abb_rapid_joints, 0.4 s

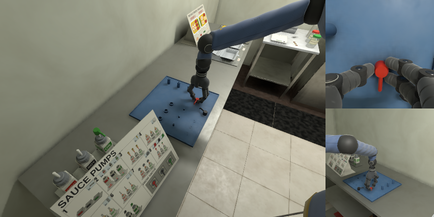R joints 108 66 -129 101 -69 3 -55, 664 -573 35, -4 0 -100, -100 3 4, 17, tips 0 -20 177, 15 19 179, -15 19 179. Torso joints 720. Base. Camera 479 161 729, 35 -58 -74, -85 -52 1
MoveAbsJ [108.0,66.3,-128.6,101.3,-69.1,3.5,-55.4], vmax, fine, tool0;
g_MoveTo 17.1;
Set_thumb [0.0,-20.5,177.0];
Set_index [15.2,18.9,178.6];
Set_middle [-15.2,19.4,178.7];
Set_torso [720.1];
Set_base [0.0,0.0,0.0];

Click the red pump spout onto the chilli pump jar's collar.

g_MoveTo 1.1;
Set_thumb [0.0,-12.7,173.5];
Set_index [15.2,13.7,176.2];
Set_middle [-15.2,13.2,176.1];
